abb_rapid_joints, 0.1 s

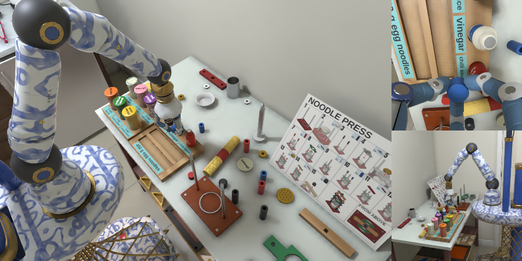R joints 2 25 4 121 -4 34 40, 448 7 139, 1 -1 -100, 82 -57 1, 18, tips 0 -16 145, 16 9 146, -15 8 146. Torso joints 564. Base. Camera 167 -579 878, 34 54 -77, 77 -63 -10
MoveAbsJ [2.4,24.6,4.4,120.9,-4.4,34.4,40.0], vmax, fine, tool0;
g_MoveTo 18.2;
Set_thumb [0.0,-16.3,145.2];
Set_index [15.9,8.9,145.6];
Set_middle [-14.5,8.4,145.6];
Set_torso [564.4];
Set_base [0.0,0.0,0.0];

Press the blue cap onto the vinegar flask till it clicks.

MoveAbsJ [-1.7,26.5,4.9,113.6,-4.2,39.6,44.1], vmax, fine, tool0;
g_MoveTo 3.5;
Set_thumb [0.0,5.3,132.6];
Set_index [-11.9,-7.0,125.2];
Set_middle [13.3,-7.8,125.6];
Set_base [-0.1,0.1,0.0];
